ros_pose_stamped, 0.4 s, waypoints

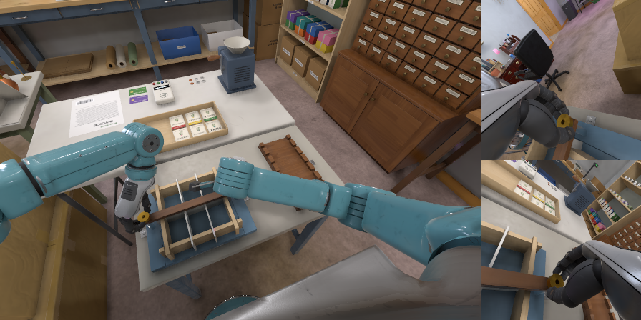R 435 -131 100, -1 0 -100, 87 -49 -1, 21, tips 15 27 124, 23 64 125, 6 64 125. L 433 136 98, 0 0 -100, 79 -61 0, 21, tips 16 -28 124, 24 -62 125, 6 -64 125. Base. Camera 134 -27 621, 58 -22 -79, -36 -93 0
right_pose: {position: {x: 0.4350, y: -0.1306, z: 0.0998}, orientation: {x: -0.864, y: -0.504, z: 0.004, w: 0.003}}
right_gripper: {position: 0.0214}
right_thumb: {thumb_x: 0.0154, thumb_y: 0.0274, thumb_z: 0.1244}
right_index: {index_x: 0.0232, index_y: 0.0640, index_z: 0.1249}
right_middle: {middle_x: 0.0058, middle_y: 0.0636, middle_z: 0.1248}
left_pose: {position: {x: 0.4327, y: 0.1358, z: 0.0982}, orientation: {x: -0.898, y: -0.440, z: 0.001, w: 0.000}}
left_gripper: {position: 0.0205}
left_thumb: {thumb_x: 0.0155, thumb_y: -0.0277, thumb_z: 0.1241}
left_index: {index_x: 0.0238, index_y: -0.0624, index_z: 0.1246}
left_middle: {middle_x: 0.0060, middle_y: -0.0640, middle_z: 0.1246}
base: {forward: 0.0000, left: 0.0000, turn_left: 0.000}

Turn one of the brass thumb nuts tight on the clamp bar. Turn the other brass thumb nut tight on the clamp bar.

right_pose: {position: {x: 0.4348, y: -0.1307, z: 0.1003}, orientation: {x: -0.864, y: -0.504, z: 0.003, w: 0.001}}
right_gripper: {position: 0.0064}
right_thumb: {thumb_x: 0.0165, thumb_y: 0.0423, thumb_z: 0.1204}
right_index: {index_x: 0.0222, index_y: 0.0570, index_z: 0.1229}
right_middle: {middle_x: 0.0058, middle_y: 0.0576, middle_z: 0.1228}
left_pose: {position: {x: 0.4315, y: 0.1350, z: 0.0992}, orientation: {x: -0.898, y: -0.440, z: 0.002, w: 0.002}}
left_gripper: {position: 0.0062}
left_thumb: {thumb_x: 0.0140, thumb_y: -0.0439, thumb_z: 0.1192}
left_index: {index_x: 0.0226, index_y: -0.0566, index_z: 0.1230}
left_middle: {middle_x: 0.0058, middle_y: -0.0565, middle_z: 0.1216}
